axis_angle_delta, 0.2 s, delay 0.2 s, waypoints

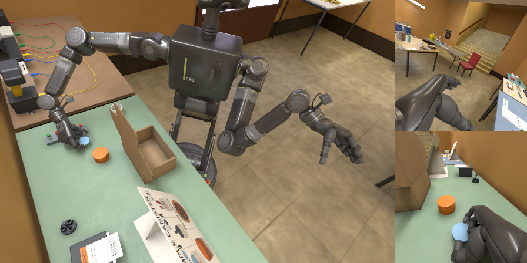R 328 -461 821, -20 53 -82, 94 35 0, 27, tips 17 18 107, 17 77 108, 6 44 68, -10 40 61, -21 39 55. L 390 497 1185, 81 27 -51, 25 -96 -12, 96, tips 15 12 123, 21 -106 124, 4 -106 125, -13 -107 122, -28 -104 102. Base. Camera 817 65 1648, -66 -2 -76, -20 97 14

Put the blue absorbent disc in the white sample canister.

right position: -0.8 3.9 9.1; rotation: 0.70 -0.25 0.66 0.1; gripper: 1.3; thumb: 0.0 0.9 -0.3; index: 0.1 -1.0 -0.3; middle: 0.0 0.0 -0.4; ring: 0.0 0.1 -0.4; little: 0.0 0.1 -0.2
left position: -0.1 0.0 0.0; rotation: -0.70 -0.57 0.44 0.2
base: 0.0 0.0 0.0
